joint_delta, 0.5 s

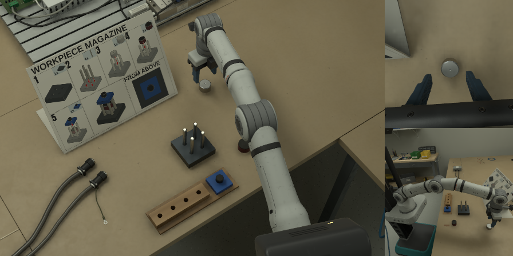R joints 8 62 38 1 80 -17, 794 -96 73, -1 1 -100, 15 -99 -1, 58. Torso joints 384. Camera -321 535 1702, 49 -26 -84, -44 -90 2

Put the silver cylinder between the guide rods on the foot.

R501510517499470499500
